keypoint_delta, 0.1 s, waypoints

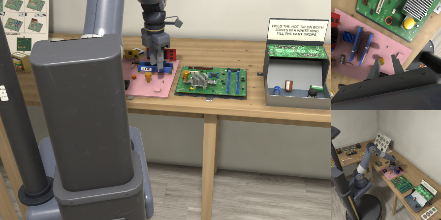R -50 581 1175, 0 100 0, 56 0 -83, 34. Base. Camera 1469, -2 55 83, 100 3 0

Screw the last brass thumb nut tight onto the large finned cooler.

R483501504484501484515501515 B500500500
